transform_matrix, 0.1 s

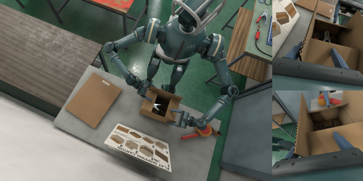R 419 -83 143, 7 84 -53, 100 -7 1, 93. L 547 79 142, -7 -84 -54, -100 7 2, 83. Base. Camera 761 -148 1162, -31 -6 -95, -28 96 3
right matrix: 0.028 0.997 0.071 0.419 0.534 -0.075 0.842 -0.083 0.845 0.014 -0.535 0.143; gripper: 0.093
left matrix: -0.022 -0.997 -0.072 0.547 -0.536 0.072 -0.841 0.079 0.844 0.020 -0.536 0.142; gripper: 0.083
base: 0.000 0.000 0.000

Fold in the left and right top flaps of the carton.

right matrix: 0.031 0.998 0.056 0.417 0.535 -0.064 0.843 -0.077 0.845 0.003 -0.535 0.124; gripper: 0.092
left matrix: -0.027 -0.998 -0.058 0.558 -0.532 0.064 -0.844 0.074 0.846 0.008 -0.532 0.125; gripper: 0.043
